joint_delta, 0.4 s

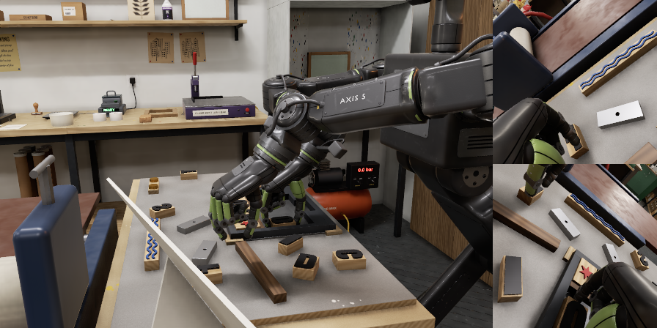R joints 86 2 -98 101 48 -89 102, 436 97 36, 0 1 -100, 100 0 0, 30, tips 15 15 124, 15 75 125, 6 45 63, -10 43 56, -22 42 50. L joints 106 51 -115 103 64 -54 64, 557 239 85, 0 -1 -100, -100 0 0, 16, tips 15 -25 125, 15 -68 125, 6 -43 74, -10 -40 66, -21 -39 60. Torso joints 380. Base. Camera 656 906 386, -17 -95 -26, -98 18 -2

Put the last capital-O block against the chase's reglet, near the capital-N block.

R499494499498496498503485t501512498i501487498m500500500r500500500l500500500 L499500500499500500500503t500504500i500496500m500500500r500500499l500500499 B500500500
